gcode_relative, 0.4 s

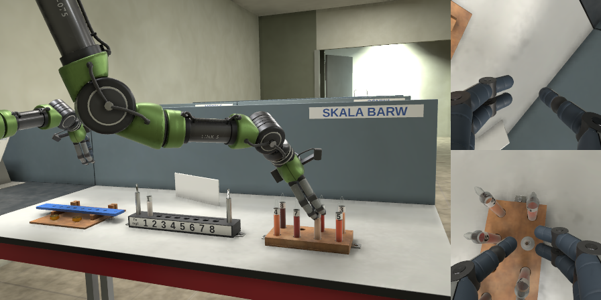R 634 -418 95, 31 -41 -86, -80 -60 0, 20, tips 0 -19 146, 12 18 147, -12 18 147. L 466 442 174, 44 25 -87, 47 76 45, 30, tips 0 24 145, 12 -23 147, -12 -23 147. Base. Camera -157 -962 363, 67 73 -12, 73 -68 -4

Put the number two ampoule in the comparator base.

T1 G91 G1 X0.3 Y0.4 Z-2.3 A0.0 B0.0 C0.0 S20.6
T2 G91 G1 X-0.3 Y-0.7 Z-2.2 A0.0 B0.0 C0.0 S30.5
